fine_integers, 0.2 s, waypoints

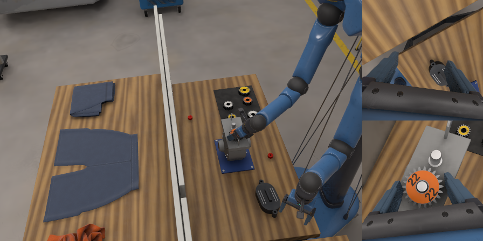R 532 -17 209, 32 -49 -81, -84 -55 0, 85. L 400 489 247, 12 2 -99, 79 -61 8, 94. Base. Camera 832 1177 1582, -2 -70 -72, -99 10 -7
53187,-1691,20911,24078,-13037,7773,8478,39982,48939,24719,27802,13702,1755,9400,0,0,0

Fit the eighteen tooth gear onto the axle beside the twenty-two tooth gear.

53022,-1806,23784,24039,-13366,7769,8478,39978,48933,24733,27802,13701,1759,9400,3,1,1
